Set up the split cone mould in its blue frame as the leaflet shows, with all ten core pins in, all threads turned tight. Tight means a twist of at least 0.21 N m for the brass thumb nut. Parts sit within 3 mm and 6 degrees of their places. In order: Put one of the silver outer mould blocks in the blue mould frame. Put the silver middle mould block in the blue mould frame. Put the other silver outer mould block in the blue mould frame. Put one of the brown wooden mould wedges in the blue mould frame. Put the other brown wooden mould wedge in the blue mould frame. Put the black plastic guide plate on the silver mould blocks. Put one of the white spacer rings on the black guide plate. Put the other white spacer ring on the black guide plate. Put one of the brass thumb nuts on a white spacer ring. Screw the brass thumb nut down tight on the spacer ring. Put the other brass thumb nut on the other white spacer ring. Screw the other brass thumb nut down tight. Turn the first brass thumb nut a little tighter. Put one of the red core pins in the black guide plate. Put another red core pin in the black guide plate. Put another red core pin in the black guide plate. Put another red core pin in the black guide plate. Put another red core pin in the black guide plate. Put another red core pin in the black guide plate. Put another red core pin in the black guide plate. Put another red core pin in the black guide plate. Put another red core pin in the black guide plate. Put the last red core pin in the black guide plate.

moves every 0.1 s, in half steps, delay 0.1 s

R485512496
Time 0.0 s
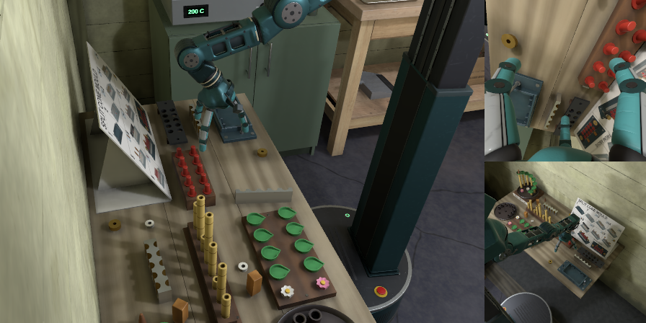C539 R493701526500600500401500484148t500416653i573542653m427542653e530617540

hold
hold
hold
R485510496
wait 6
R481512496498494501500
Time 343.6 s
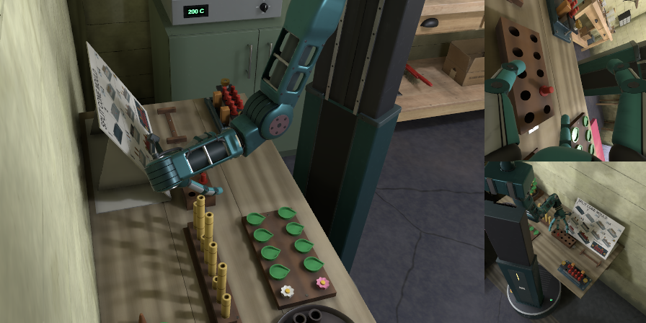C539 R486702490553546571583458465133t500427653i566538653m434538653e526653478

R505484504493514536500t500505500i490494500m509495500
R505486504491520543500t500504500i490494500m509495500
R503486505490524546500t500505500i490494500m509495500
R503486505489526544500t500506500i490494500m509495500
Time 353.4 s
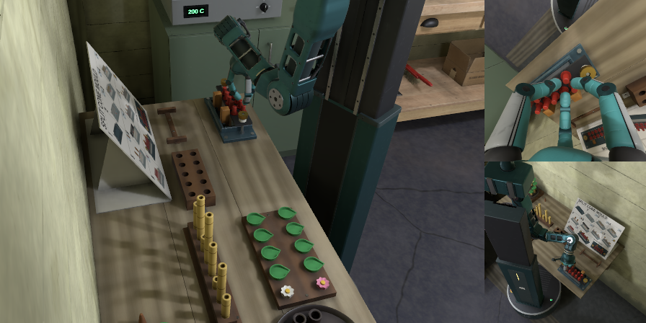C539 R512696567500600500423501436020t500482653i516509652m485509653e539656507

R489434527
R486448536
R486468539
R487482534
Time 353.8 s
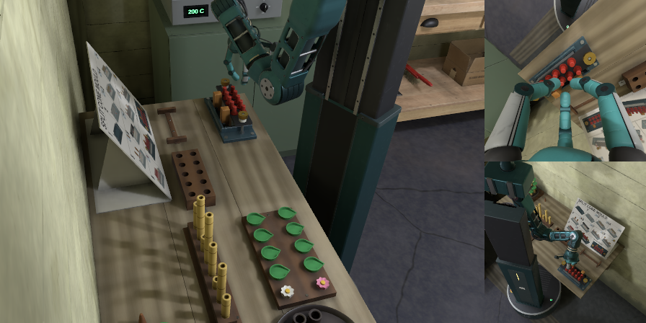C539 R509684574501600500423500436019t500482653i516509652m485509653e533653515

R491490526
hold
R501500504
hold
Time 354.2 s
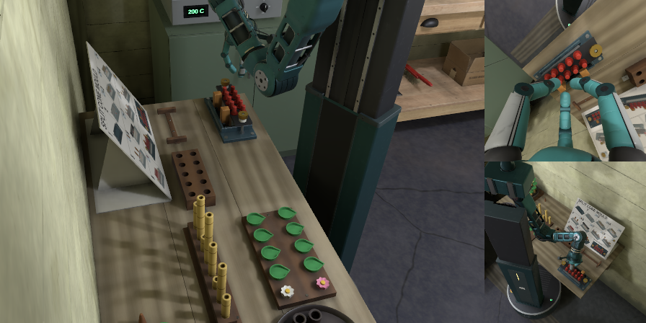C539 R508682577501600500423500436019t500482653i516509652m485509653e531652518

hold
R501504502
hold
R501496502504500502500t500495500i505503501m495503500
R503480501511500505500t500491500i508505501m492505500
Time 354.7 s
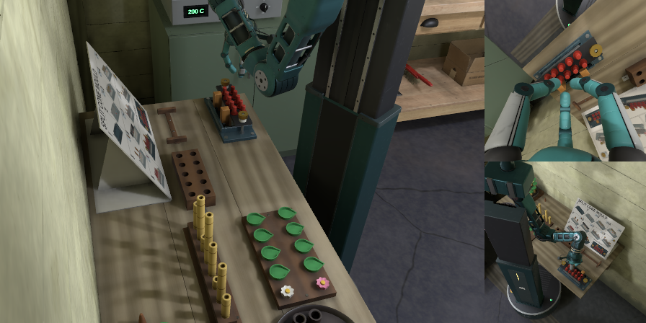C539 R508682577500600500423500436020t500482653i516509652m485509653e531652518

R498476508511490505500i507504500
R493486525503472501500
R486504539495458496500
R483524546491450494500
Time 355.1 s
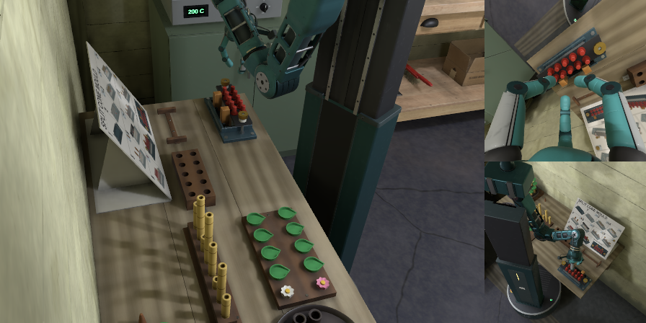C539 R507678580498600505433502426037t500473653i523513652m477513653e531651519

R483540549492446496500
R481544550497444499500
R481544547501444502500
R483544546501444502500
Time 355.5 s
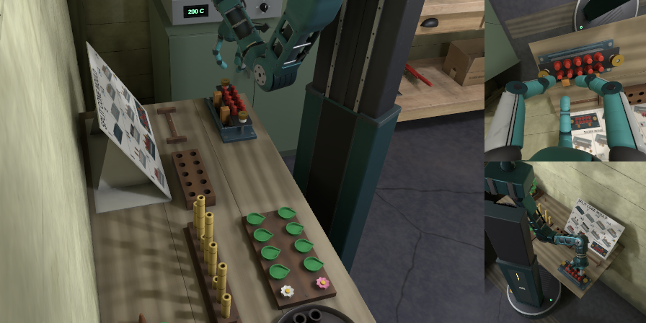C539 R502686591501600499469500405038t500473653i523514652m477513653e531650523

R483542546501446502500
R483540546501448502500
R486542536501456502500
R492546523501468502500
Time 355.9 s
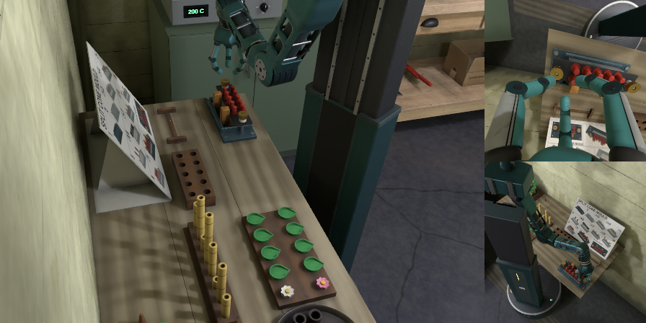C539 R498695600501600499508499400038t500473653i523514652m477513653e531648527

R498544511501480502500
R501538504
R503532501501498502500
R503524501
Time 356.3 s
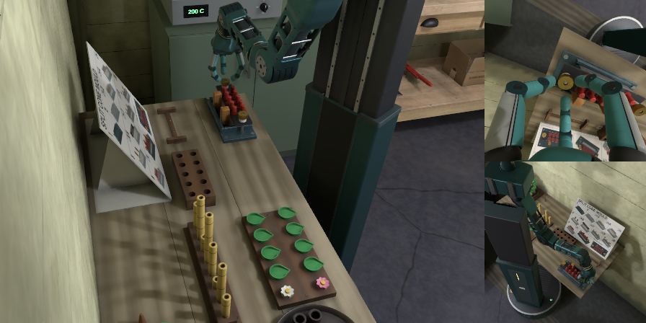C539 R497703602500600500521500402038t500473653i523514652m477513653e532648528

R501518502
R502512503
R501508502
hold
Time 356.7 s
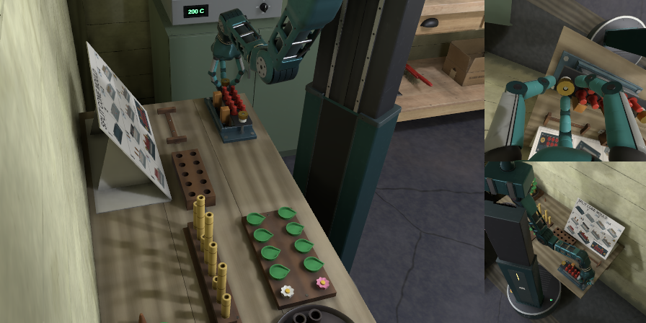C539 R497707602500600500521500402038t500473653i523514652m477513653e532648527

hold
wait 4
R501504502
hold
hold
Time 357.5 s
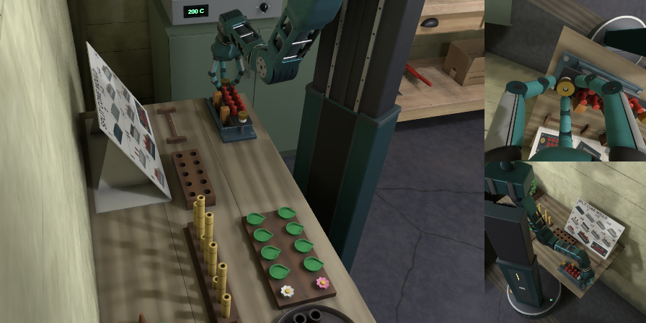C539 R497707602500600500521500402038t500473653i523514652m477513653e532648527

hold
R502502503t500505500i496498500m505497500
R504502502
Rt500505500i496498500
Rt500505500i496498500m505497500
